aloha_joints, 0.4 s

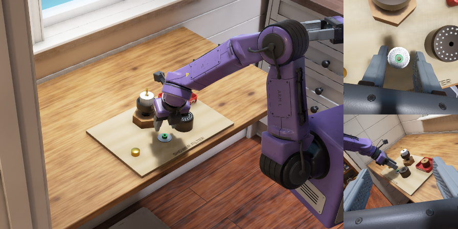R joints 151 77 47 129 -2 -29 141, 447 -103 289, 35 93 -10, 89 -36 -26, 94. L joints 165 -5 -23 124 57 -35 121, 478 347 64, 40 -7 -91, -16 -99 0, 40. Torso joints 626. Base. Camera -666 1014 1095, 69 -41 -60, -48 -88 5
[2.872, -0.088, -0.399, 2.164, 0.990, -0.606, 2.117, 0.43, 2.628, 1.346, 0.823, 2.243, -0.029, -0.502, 2.462, 1.00, 0.626, 0.000, 0.000, 0.000]

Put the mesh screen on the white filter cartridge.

[2.870, -0.082, -0.395, 2.164, 0.979, -0.600, 2.121, 0.43, 2.629, 1.345, 0.824, 2.242, -0.029, -0.503, 2.463, 1.00, 0.625, 0.000, 0.000, 0.000]
